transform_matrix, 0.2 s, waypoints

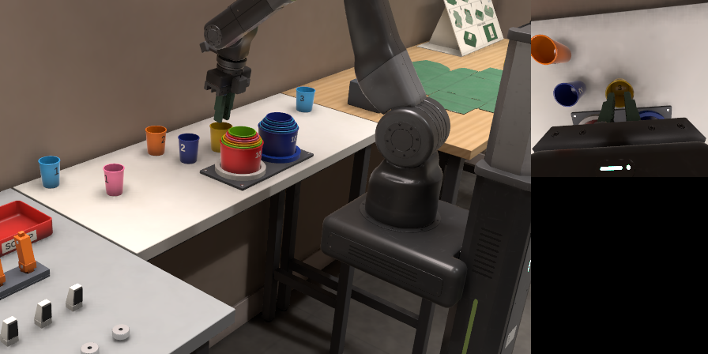R 557 -3 888, 15 0 -99, 1 -100 0, 16. Base. Camera -489 1200 1478, 54 -72 -42, -78 -62 6
matrix: 0.988 0.010 0.152 0.557 0.009 -1.000 0.002 -0.003 0.152 -0.001 -0.988 0.888; gripper: 0.016
base: 0.000 0.000 0.000

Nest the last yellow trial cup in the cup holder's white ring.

matrix: 0.988 0.009 0.155 0.557 0.009 -1.000 0.000 -0.003 0.155 0.001 -0.988 0.886
base: 0.000 0.000 -0.001
